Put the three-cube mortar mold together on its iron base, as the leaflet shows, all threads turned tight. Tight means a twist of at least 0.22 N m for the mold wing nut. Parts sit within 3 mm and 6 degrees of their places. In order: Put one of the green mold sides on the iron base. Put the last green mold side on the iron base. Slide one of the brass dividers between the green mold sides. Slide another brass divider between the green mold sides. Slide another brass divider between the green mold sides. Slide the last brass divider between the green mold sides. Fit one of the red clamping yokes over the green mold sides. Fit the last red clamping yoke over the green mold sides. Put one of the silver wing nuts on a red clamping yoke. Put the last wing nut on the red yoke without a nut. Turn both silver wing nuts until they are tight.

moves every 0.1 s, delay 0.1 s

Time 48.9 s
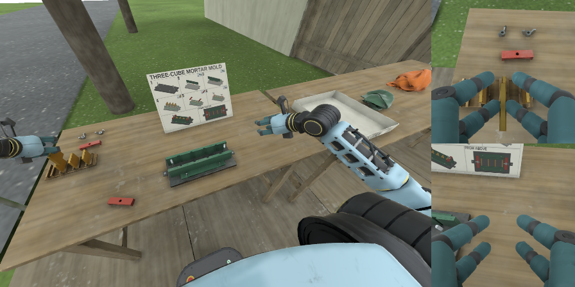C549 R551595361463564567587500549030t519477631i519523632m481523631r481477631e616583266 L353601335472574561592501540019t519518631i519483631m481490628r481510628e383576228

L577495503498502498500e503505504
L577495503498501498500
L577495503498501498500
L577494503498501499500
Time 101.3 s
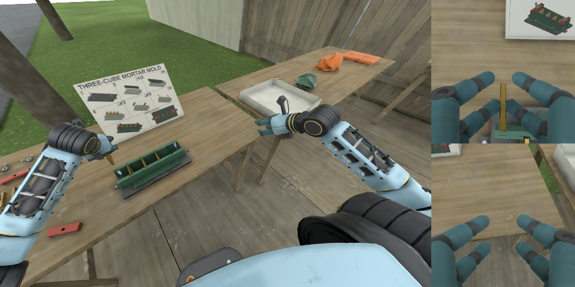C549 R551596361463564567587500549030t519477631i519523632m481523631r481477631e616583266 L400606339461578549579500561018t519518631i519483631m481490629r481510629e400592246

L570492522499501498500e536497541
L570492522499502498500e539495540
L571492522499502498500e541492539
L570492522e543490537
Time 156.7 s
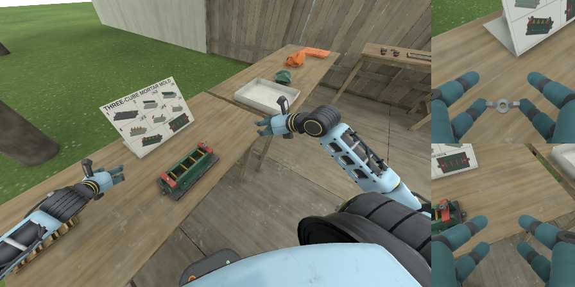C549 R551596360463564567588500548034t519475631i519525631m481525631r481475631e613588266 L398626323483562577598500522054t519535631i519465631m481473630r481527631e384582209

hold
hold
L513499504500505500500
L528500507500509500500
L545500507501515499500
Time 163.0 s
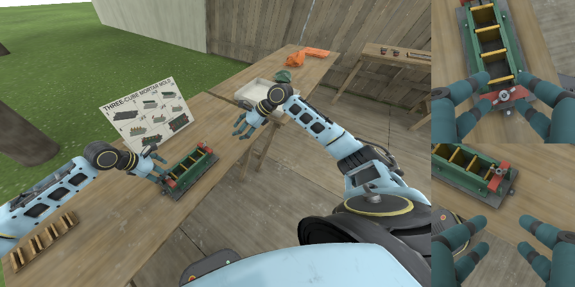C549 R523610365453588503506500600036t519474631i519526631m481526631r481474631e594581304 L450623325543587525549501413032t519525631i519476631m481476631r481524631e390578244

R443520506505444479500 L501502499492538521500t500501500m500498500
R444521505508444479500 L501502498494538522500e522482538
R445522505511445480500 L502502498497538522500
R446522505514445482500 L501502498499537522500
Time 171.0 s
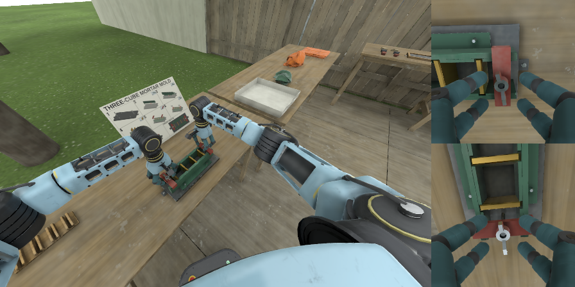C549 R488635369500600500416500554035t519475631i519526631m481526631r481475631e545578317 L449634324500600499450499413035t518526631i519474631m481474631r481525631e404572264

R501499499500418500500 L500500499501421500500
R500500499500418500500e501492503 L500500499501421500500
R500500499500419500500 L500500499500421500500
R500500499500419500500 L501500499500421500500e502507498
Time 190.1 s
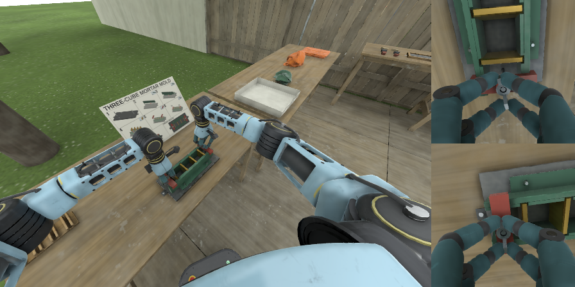C549 R489635369500600499414500449000t519491630i519505630m481510630r481496630e545575318 L450636324500600500554500416000t519503628i519488630m481497629r481512630e405575263

R500499499500581500500 L501498499500580500500
R500499499500582500500 L501498499500580500500
R500499500500582500500 L501498499500579500500e499489504
R500499500500582500500 L501499498500579500500
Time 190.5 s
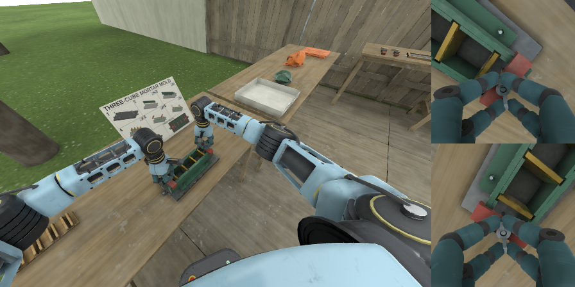C549 R489635369500600499405500532000t519491630i519505630m481510630r481496630e545577317 L451636324500600500473500404000t519503628i519489630m481497629r481512630e404573263

R500499500500581500500e497504498 L501499498499579500500
R500499500500581500500 L501498498499580500500
R500499500500581500500 L501498498499580500500
R500499500501582500500 L500498498500580500500
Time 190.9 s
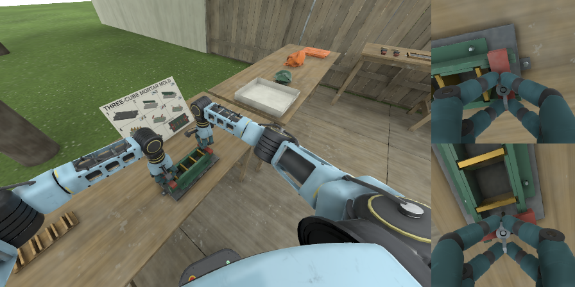C549 R489635369500600499462500593000t519491630i519505630m481509630r481495630e544579317 L451636324500600499410500456000t519503628i519489630m481497629r481512630e404570264

R500499500501582500500 L500499498500580500500e500491503
R501499499501582500500 L500499498500580500500
R501499499500581500500 L500498498500580501500
R501499500500581500500e496504497 L500498498500579501500
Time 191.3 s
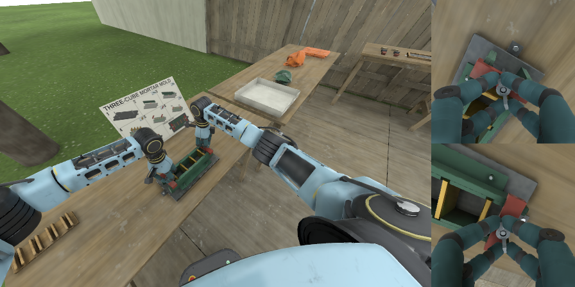C549 R488635369500600500546500589000t519491630i519505630m481509630r481495630e543581315 L451636324500600499407500538000t519503628i519489630m481497629r481512630e404568265

R501499500500581500500 L500498498500579500500
R501499499501582500500 L500498499500579500500e499492501
R500499499501582500500 L500499499500580500500
R500499499501582500500 L500499499501580500500
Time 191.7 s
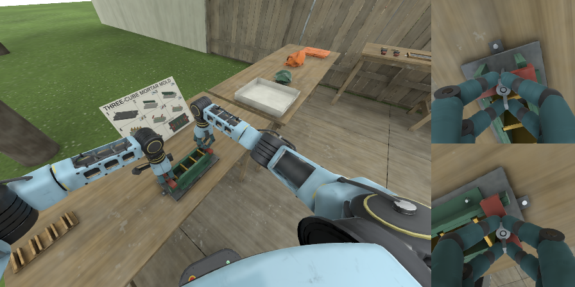C549 R489635369500600500597500523000t519491630i519505630m481509630r481495630e542583314 L451636324500600500466500594000t519503628i519489630m481497629r481512630e404566265

R500499499500577500500 L500498499501576500500
R500499499500557500500 L500498499501556500500
R500499499500534500500 L500498499500534500500
hold
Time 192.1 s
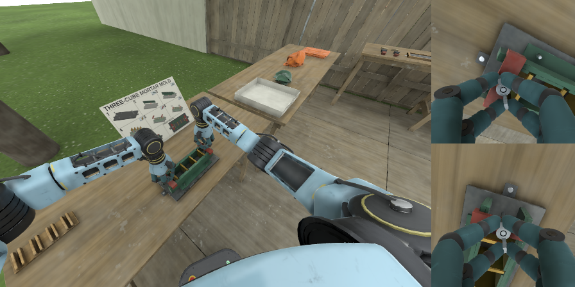C549 R488636369500600500587500451000t519491630i519505630m481509630r481495630e540585313 L451636324500600500538500592000t519503628i519489630m481497629r481512630e404565265

Lt500490495i500520490m500520487r500478489
Lt500491496i500518491m500519488r500479490
hold
Rt500515493i500479488m500477487r500521487 Lt500493496i500514493m500515491r500484492
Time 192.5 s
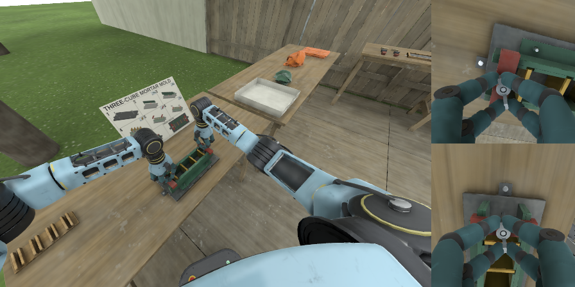C549 R488636369500600500583500444000t519491630i519506630m481510630r481495630e540585313 L451636324500600500546500589000t519504629i519488630m481497629r481512631e404565265

R501499499t500505498i500493497m500492497r500508497 Lt500497499i500505498m500505498r500494498
R501498499t500499500i500501500m500501500r500499500 L501497499t500501500i500499500m500499500r500501500
Rt500497500i500503500m500503500r500497500 Lt500503500i500497500m500497500r500503500
R501499499500496500500t500495500i500504500m500504500r500495500 L500498499500496500500t500505500i500496500m500496500r500505500
R501499499500477500500t500484500i500519500m500515500r500481500 L500499499500475500500t500519501i500484500m500479500r500516500e500497501
R501500499500453500500t500487500i500517500m500513500 L500500499500451500500i500487500m500481500r500512500
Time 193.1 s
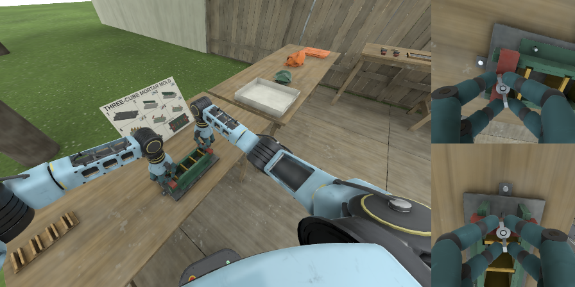C549 R489635369500600500584500445008t519486630i519510631m481514631r481490630e540585313 L451635324500600500544500590009t519509629i519484630m481492630r481517631e404565265

R501500499500434500500t500492500m500509500r500487500e506492507 L500500499500432500500i500493500m500486500r500506500
R501500500500424500500t500498501i500505500 L501500499500422500500t500505501
R501500499500421500500 L501500499500419500500m500498501
R501500499500420500500 L500500499500417500500
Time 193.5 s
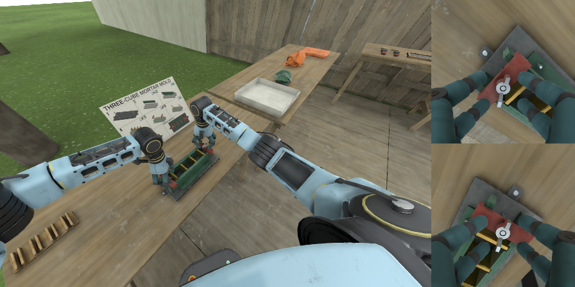C549 R489635369500600500600500508034t519475631i519525631m481525631r481475631e542583315 L451635324500600500478500598035t519525631i519474631m481476630r481526631e404565265

R500499499500420500500 L500500499500417500500
R500499499500419500500 L500500499500416500500e501506499
R500500499500419500500 L500500499500416500500
R501500499500419500500 L501500499500417500500
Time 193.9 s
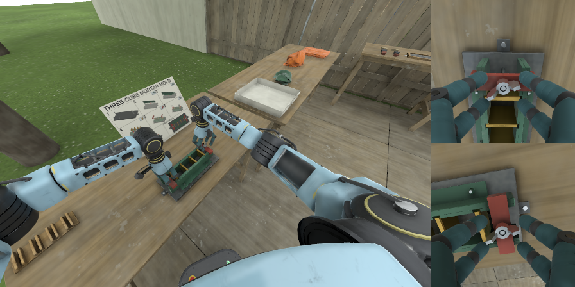C549 R489635369500600500560500580035t519475631i519525631m481525631r481474631e543581316 L451635324500600500411500545035t519526631i519474631m481475631r481525631e404568265

R501500499500419500500 L501500499500417500500
R501500499500419500500 L500500499500417500500e501506499
R500500499499419500500 L500500499500416500500
R500499499500419500500e502490505 L500500499500416500500
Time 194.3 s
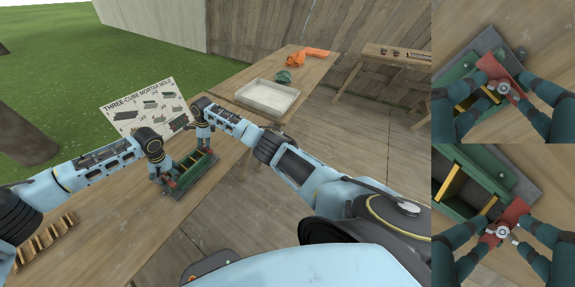C549 R489635369500600500478500598035t519475631i519525631m481525631r481474631e544579317 L451635324500600500408500460035t519526631i519474631m481475631r481525631e404570264

R500499499500420500500 L500500499500417500500
R501500499500424500500 L500500499500421500500
R501500499499443500500 L500500498500441500500
L500500499
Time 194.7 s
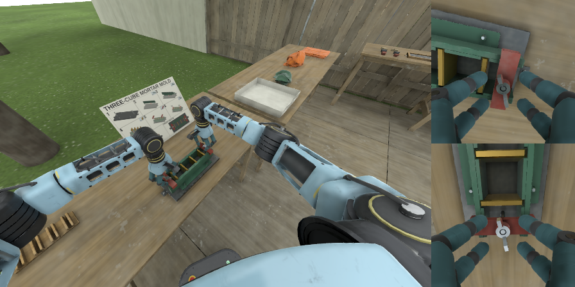C549 R489635369500600500413500550035t519475631i519525631m481525631r481474631e545577318 L451635324500600499471499404035t519526631i519474631m481475631r481525631e405573264

R500500499500485500500
hold
hold
hold
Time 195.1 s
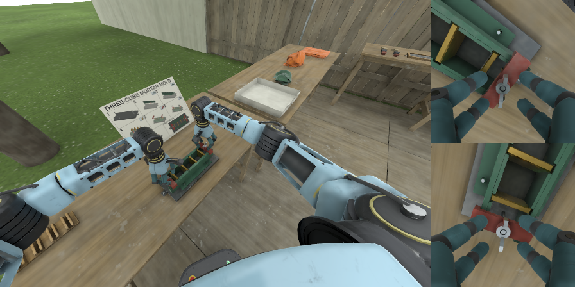C549 R489635369500600500405500531035t519475631i519525631m481525631r481474631e545577318 L451635324500600499492499400035t519526631i519474631m481475631r481525631e405573263

R500500498500501500500t500506500i500495500m500496500r500504500 L500501499t500494500i500504501m500505500r500495500
L499502499500501500500
Rt500506499m500496500r500504500 Lt500494500i500504500m500506500r500495500
R500500498500501500500t500506499i500495500m500496500r500504500 Lt500494500i500505500m500505500r500495500
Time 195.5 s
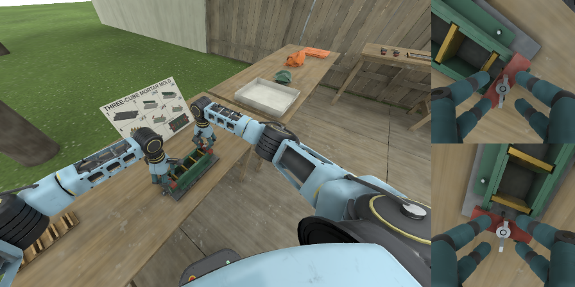C549 R489636369500600500405500531025t519480631i519521631m481522631r481478631e545577318 L450635324500600499491499400026t519520631i519478631m481479631r481521631e405573263

Rt500505500m500496500r500504500 Lt500494500i500505500m500505500r500495500
R500499499500501500500t500504500i500495500m500496500r500504500 Lt500494500i500505500m500505500r500495500
Rt500504500i500495500m500496500r500504500 L501500499500501500500t500494500i500505500m500505500r500495500
Rt500504500i500495500m500496500r500504500 Lt500494500i500505500m500505500r500495500
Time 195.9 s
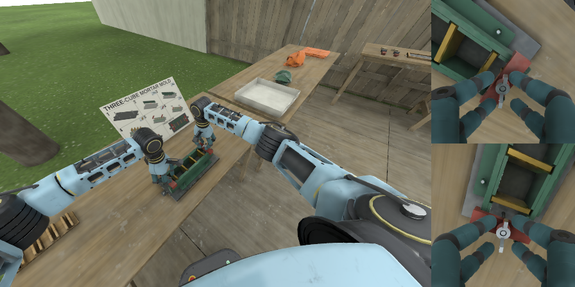C549 R488635369500600500405500532014t519486631i519516631m481517631r481482631e545577318 L450636324500600499491499400013t519512631i519483631m481485631r481515631e405573263

R500500499t500504500i500495500m500496500r500504500 Lt500494500i500505500m500505500r500495500
R500500499500501500500t500504500i500495500m500496500r500504500 Lt500500499i500505500m500506500r500495500
Rt500504500i500495500m500496500r500504500 Li500505500m500500499r500495500
R501500499500505500500t500504500i500501500m500496500r500504500 L500500499501504500500i500505500r500495500
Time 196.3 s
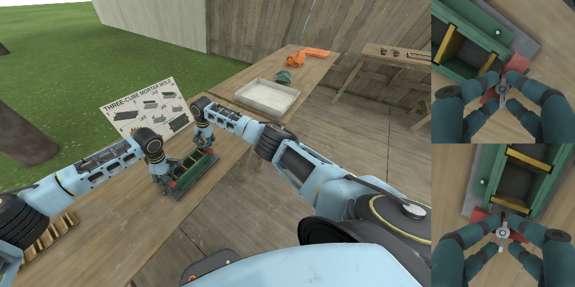C549 R488635369500600500406500533004t519491631i519511631m481513631r481487631e545577318 L450636324500600499490499401005t519511631i519489631m481489632r481510631e405573263

R501500499500524500500t500504500m500496500r500502500 L500500499501523500500i500505500r500495500e498495501
R501500499500546500500t500499500m500496500r500499500 L500500499500544500500i500505500m500499500r500496500
R500500499500565500500t500499500m500496500 L500500499500562500500t500493497i500512494m500512495r500489494
R500500499500574500500t500502500i500499500m500499500r500501500 L500500499500571500500t500485493i500523486m500524488r500478486
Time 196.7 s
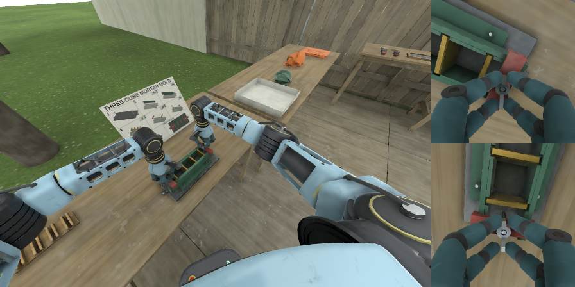C549 R488635369500600500423500564006t519491631i519513631m481509631r481487631e544577318 L450635324500600499457500410001t519510630i519493631m481489630r481506631e404572264

R501501499500578500500t500511496i500487495m500489495r500513495e499505498 L500500499500574500500t500480489i500530479m500531481r500471479
R501500499501579500500t500518490i500475487m500478487r500525487 L500499499500575500500m500529482
R500500499501580500500t500521486i500470481m500471480r500530481 L500499499500576500500e500491503
R500500499501580500500t500520487m500472481r500527483 L500499499500576500500
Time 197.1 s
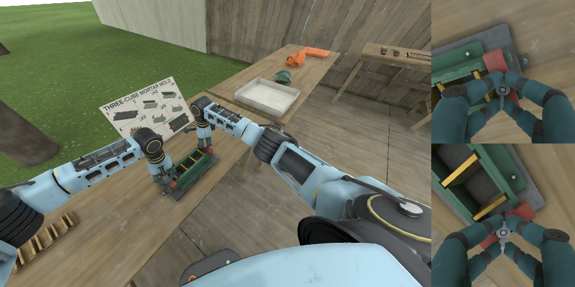C549 R488635369500600500495500600000t519495630i519509630m481506630r481492629e544579317 L450635324500600500406500467000t519508629i519494631m481491630r481505630e404570264

R500499499500580500500t500520488i500472482 L500499499500576500500
R500499499500579500500m500473482 L500499499500576500500
R500499499500579500500 L500499499500576501500e500490503
R501499499501580500500 L500499498500576501500
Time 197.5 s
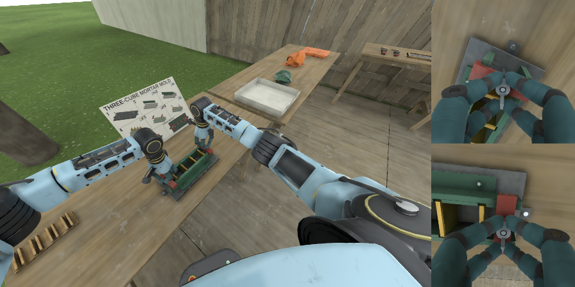C549 R488636369500600500571500570000t519495630i519509630m481506630r481492629e543582315 L450636324500600500411500545000t519508629i519494631m481491630r481505630e404568265

R501499499501580500500 L500499498500576501500
R501499499500580500500e496505496 L500499498500576500500
R501499499500580500500 L500499498500576500500
R501499499500576500500 L500499498500576500500
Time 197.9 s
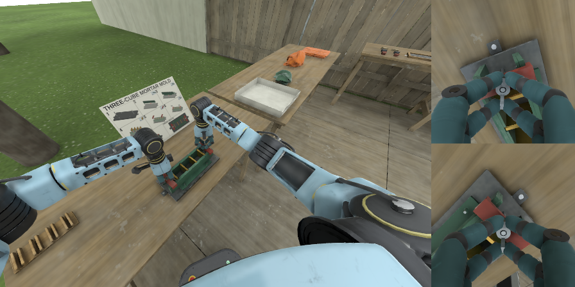C549 R488636369500600500600500493000t519495630i519509630m481506630r481492629e541584314 L451636324500600500471500596000t519508629i519494631m481491630r481505630e404566265

R501499498500556500500 L500499498500576500500
R501499498500533500500 L500499498500572500500e499495500
L500499498501554500500
hold
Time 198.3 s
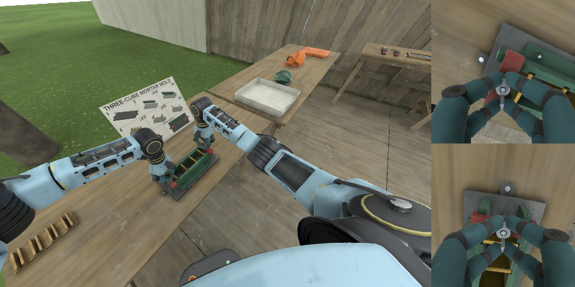C549 R488636369500600500585500447000t519495630i519509630m481506630r481492629e540585313 L451636324500600500544500590000t519508629i519494631m481491630r481506630e404565265

hold
hold
hold
hold
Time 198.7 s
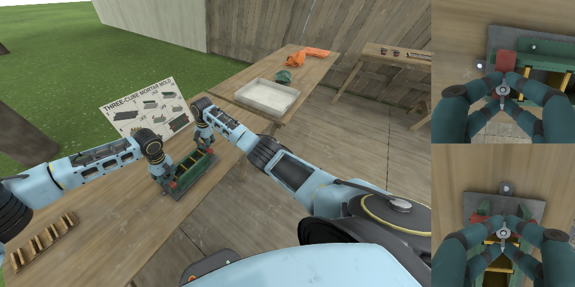C549 R488636369500600500584500446000t519495630i519509630m481506630r481492629e540585312 L451636324500600501555499584000t519508629i519494631m481491630r481506630e403564265

Rt500515492i500478488m500479487r500521488 L499498499t500487494i500523486m500522488r500477486
R500499498501500499500t500505498i500492497m500492497r500507497 L499497499499500501500t500495498i500508496m500508497r500492496
Rt500499500i500501500m500501500r500499500 Lt500501500i500499500m500499500r500501500
R500499498501496500500t500497500i500503500m500503500r500497500 L499498499499496500500t500503500i500497500m500497500r500503500
R500500498500477500500t500496500i500505500m500505500r500496500 L500498499500477500500t500504500i500495500m500495500r500504500
R500500499500455500500t500483500i500518500m500518500r500483500 L500499499500455500500t500516500i500481499m500484500r500519499
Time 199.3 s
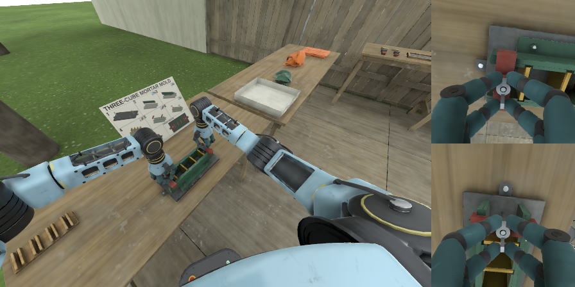C549 R488636369500600501585500447004t519491631i519511630m481509630r481489630e540585313 L450635324500600500553500585004t519512630i519492631m481489630r481509631e404564265

R501500499500438500500t500483500i500516500m500516500r500480500 L500500499500437500500t500518500i500483500m500486501r500517500e500502500
R501500499500429500500t500488500i500509500m500512500r500486500e507492506 L500500499500428500500t500512500i500488500r500512500
R501499499500426500500r500497500 L500500499500425500500t500502500m500496500
R500499499500424500500m500502501r500502501 L501500499500424500500t500498501
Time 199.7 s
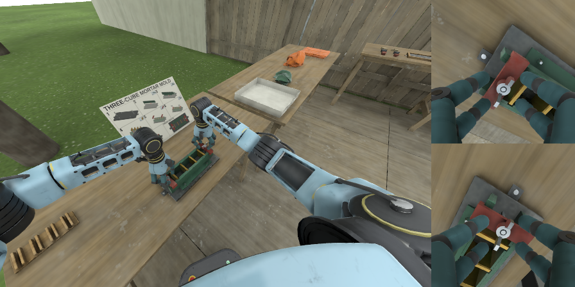C549 R488636369500600501600500507035t519475631i519526630m481524630r481471630e542583314 L450635324500600500493500600037t519528630i519475631m481475631r481525631e404565265

R501500499500424500500i500500501 L501500499500424500500
R500500499500424500500 L500500499500423500500
R500500499500424500500r500501500 L500500499500423500500
R501500499500424500500 L500500499500423500500e500505499
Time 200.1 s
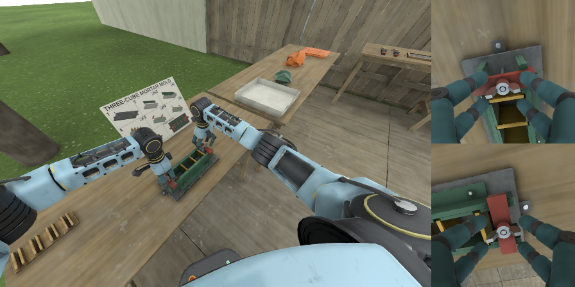C549 R488636369500600501564499576035t519475631i519526631m481526631r481474631e543581315 L450635324500600500423500564035t519526631i519475631m481474631r481525631e404568265

R501499499500424500500 L501500499500424500500
R501499499499424500500 L501500499500424500500
R500500499499424500500e501489505 L501500499500424500500
R500500499499425500500 L500500499500423500500
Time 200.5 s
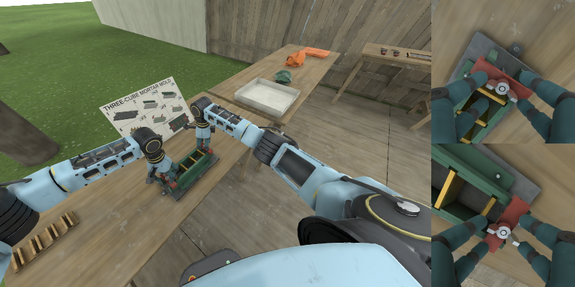C549 R488635369500600500489500599035t519475631i519526631m481526631r481474631e544579317 L450635324500600500401500489035t519526631i519475631m481474631r481525631e404569264

R500499500500425500500 L500500499500423500500e500505498
R501500499500428500500 L500500499500427500500
R501499499500446500500 L500500499500446500500
L500500499500468500500
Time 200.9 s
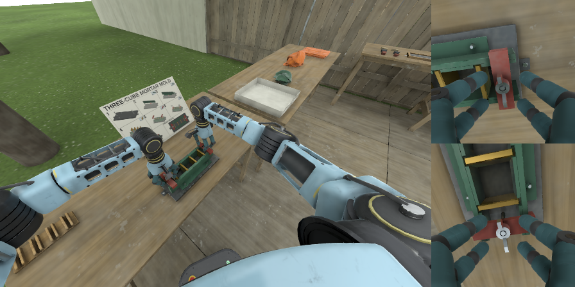C549 R488635369500600500422500563035t519475631i519526631m481526631r481474631e545577318 L450635324500600500439500421035t519526631i519475631m481474631r481525631e404571264

R500500499
hold
hold
hold
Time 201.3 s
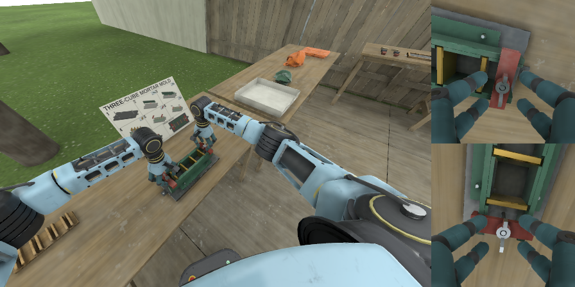C549 R488635369500600499412500547035t519475631i519526631m481526631r481474631e545577318 L450635324500600500455500411035t519526631i519475631m481474631r481525631e404571264

Rt500504500i500494500m500494500r500505500 L501501499t500495500i500505500m500504500r500495500
R500500499500501500500 L501501499500501500500
Rt500504500i500494500m500494500r500505500 Lt500495500m500504500
Rt500504501i500494500m500494500r500505500 Lt500495500i500505500m500504500r500495500
